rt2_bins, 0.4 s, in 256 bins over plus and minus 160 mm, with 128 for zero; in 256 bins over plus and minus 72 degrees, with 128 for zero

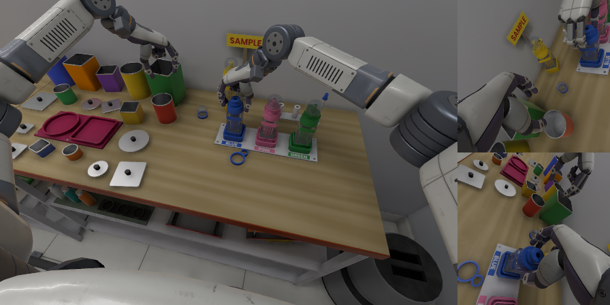R 614 112 135, 0 0 -100, 24 97 0, 57, tips 15 11 124, 24 83 125, 6 83 125, -10 40 66, -21 39 60. L 650 349 193, 1 0 -100, -76 65 0, 54, tips 15 -12 124, 24 -81 126, 6 -82 125, -10 -40 66, -22 -39 59. Base. Camera 124 17 534, 60 14 -79, 23 -97 0

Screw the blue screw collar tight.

0 127 128 128 128 128 145 104 128 128 128 128 128 128 128 128 128 128 128 128 128 128 128 128 128 128 128 128 128 110 128 128 128 128 128 128 128 128 128 128 128 128 128 128 128 128 128 128
